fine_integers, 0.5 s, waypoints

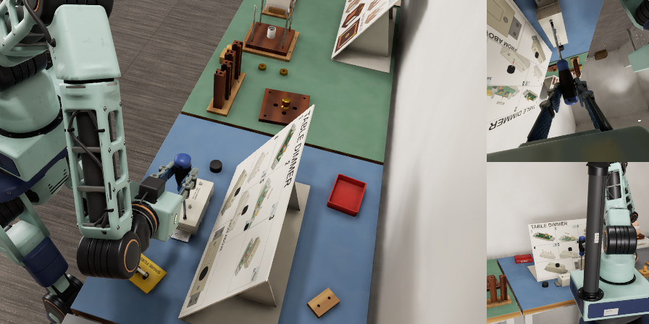R 392 21 1059, -17 89 -43, -98 -19 1, 32. Base. Camera 710 -442 1750, -25 61 -76, 89 46 7
39163,2144,105909,-16884,14068,10795,3242,0,0,0

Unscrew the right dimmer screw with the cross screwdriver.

39225,2144,106128,-20184,16727,7203,55,-6,-22,-2
